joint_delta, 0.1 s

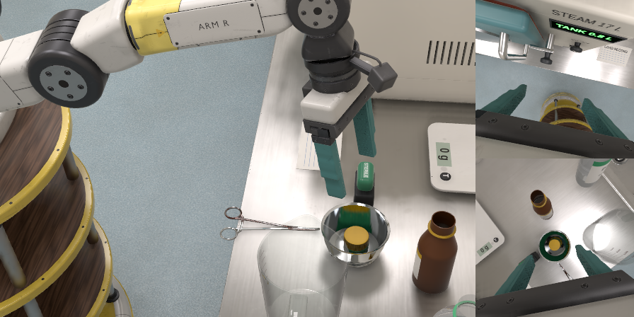R joints -3 64 -4 14 -10 91 24, 836 -192 180, 19 -9 -98, -42 -91 -1, 82. L joints 4 26 -1 71 -9 83 -4, 638 256 245, 0 0 -100, 0 -100 0, 110. Camera 825 -883 861, -15 71 -69, 99 15 -6

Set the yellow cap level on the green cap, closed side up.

R490418499616497469510528
